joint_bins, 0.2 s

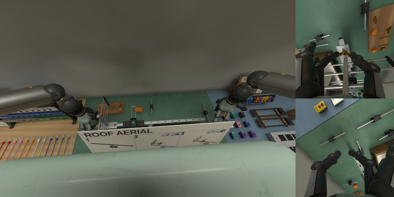R joints 92 79 -122 106 -61 -7 -43, 389 -475 184, 0 0 -100, -92 39 0, 18, tips 0 -19 145, 23 102 129, 0 17 147, -23 101 131. L joints 78 67 -110 115 -59 -11 -62, 381 310 167, -4 -12 -99, 96 -28 0, 27, tips 0 23 145, 23 -79 145, 0 -21 146, -23 -78 145. Torso joints 933. Base. Camera 122 -6 845, 52 -3 -85, -7 -100 0

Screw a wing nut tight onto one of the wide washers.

128 128 128 128 128 128 128 38 128 128 128 128 128 128 128 128 128 128 128 128 124 128 127 132 133 123 132 23 128 128 128 128 128 128 128 128 128 128 128 128 128 128 128 128
